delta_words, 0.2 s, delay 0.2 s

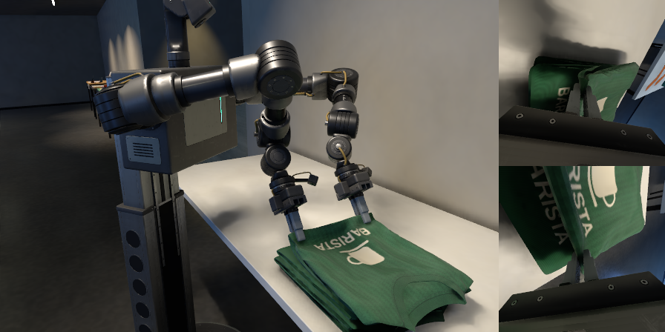R 108 443 874, 24 83 -51, 34 -56 -76, 8. L 300 443 963, 24 82 -51, 35 -57 -75, 8. Base. Camera 555, -1 28 96, 100 4 0

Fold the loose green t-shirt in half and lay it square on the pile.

R left 7 down 14 away 14 tipaway 1 close 4 L left 7 down 14 away 14 tipaway 1 close 4
